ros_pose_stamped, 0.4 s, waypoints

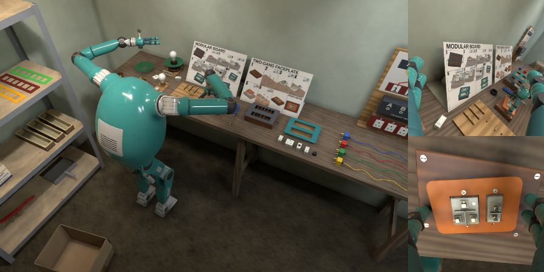R 470 -251 870, 7 -2 -100, 24 -97 3, 120, tips 0 -69 146, 12 68 147, -12 68 147. L 533 213 1163, 64 -76 -7, -70 -62 35, 126, tips 0 75 145, 12 -74 147, -12 -74 147. Base. Camera -862 -991 2171, 58 35 -73, 51 -86 0
right_pose: {position: {x: 0.4704, y: -0.2513, z: 0.8705}, orientation: {x: 0.992, y: 0.121, z: 0.032, w: 0.012}}
right_gripper: {position: 0.1196}
right_thumb: {thumb_x: 0.0000, thumb_y: -0.0688, thumb_z: 0.1455}
right_index: {index_x: 0.0115, index_y: 0.0678, index_z: 0.1467}
right_middle: {middle_x: -0.0115, middle_y: 0.0679, middle_z: 0.1469}
left_pose: {position: {x: 0.5327, y: 0.2134, z: 1.1634}, orientation: {x: 0.709, y: -0.184, z: 0.556, w: 0.393}}
left_gripper: {position: 0.1261}
left_thumb: {thumb_x: 0.0000, thumb_y: 0.0749, thumb_z: 0.1454}
left_index: {index_x: 0.0115, index_y: -0.0737, index_z: 0.1469}
left_middle: {middle_x: -0.0115, middle_y: -0.0737, middle_z: 0.1469}
base: {forward: 0.0000, left: 0.0000, turn_left: 0.000}

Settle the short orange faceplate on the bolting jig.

right_pose: {position: {x: 0.4706, y: -0.2512, z: 0.8673}, orientation: {x: 0.992, y: 0.121, z: 0.033, w: 0.012}}
right_gripper: {position: 0.1103}
right_thumb: {thumb_x: 0.0000, thumb_y: -0.0639, thumb_z: 0.1455}
right_index: {index_x: 0.0115, index_y: 0.0628, index_z: 0.1467}
right_middle: {middle_x: -0.0115, middle_y: 0.0639, middle_z: 0.1469}
left_pose: {position: {x: 0.5328, y: 0.2136, z: 1.1634}, orientation: {x: 0.709, y: -0.184, z: 0.556, w: 0.393}}
left_thumb: {thumb_x: 0.0000, thumb_y: 0.0751, thumb_z: 0.1459}
left_index: {index_x: 0.0115, index_y: -0.0736, index_z: 0.1470}
left_middle: {middle_x: -0.0115, middle_y: -0.0736, middle_z: 0.1470}
base: {forward: 0.0001, left: 0.0000, turn_left: 0.000}
